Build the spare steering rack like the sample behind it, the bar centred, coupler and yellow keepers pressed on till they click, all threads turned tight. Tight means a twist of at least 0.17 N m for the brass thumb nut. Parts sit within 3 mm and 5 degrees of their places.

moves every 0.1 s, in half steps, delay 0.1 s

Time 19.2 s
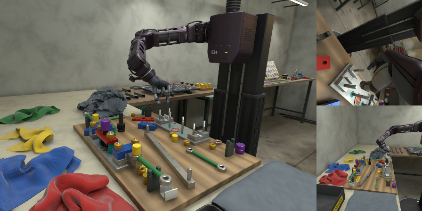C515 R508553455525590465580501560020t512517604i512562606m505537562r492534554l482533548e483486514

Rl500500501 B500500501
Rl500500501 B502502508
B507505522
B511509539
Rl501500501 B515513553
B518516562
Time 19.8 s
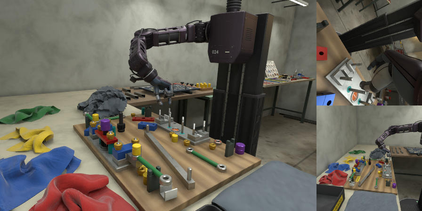C515 R511553448527590466576502565020t512517604i512562606m505537562r492534555l482533549e482486504

B519518569
B519518571
B519517568
B518515562
B514513552
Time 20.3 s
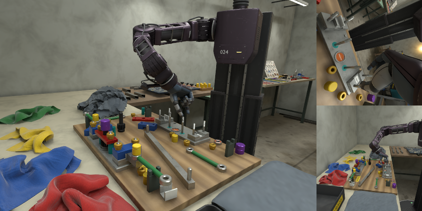C515 R528553414534590474558501582020t512517604i512562606m505537562r492534555l482533550e486486462

B511510540
B507506524
B502502509
hold
hold
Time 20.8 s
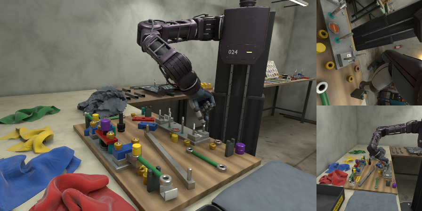C515 R540553399537591479547501588020t512517604i512562606m505537562r492534555l482533550e492486442

hold
hold
hold
hold
hold
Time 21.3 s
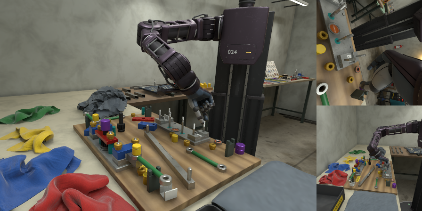C515 R540553400537590479547501588020t512517604i512562606m505537562r492534555l482533550e492486442

R496498488500516500500t500497500i500502499
R488496469500534500500
R479500450500556500500i500502500
R473506437500572500500e492506514
R469510427500582500500e493504512
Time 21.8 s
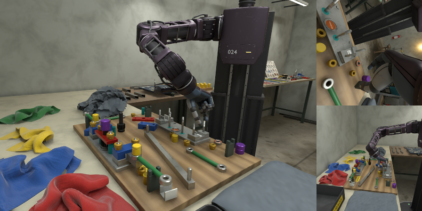C515 R537553394532590472564501576023t512514604i512564605m505537562r492534555l482533550e491487444

R469512425500584500500t501500500e495504509
R467512419500588500500e496506510
R467512419499590502500e500502500
R467510419497588501500e504494493
R468510417497588501500e511486481
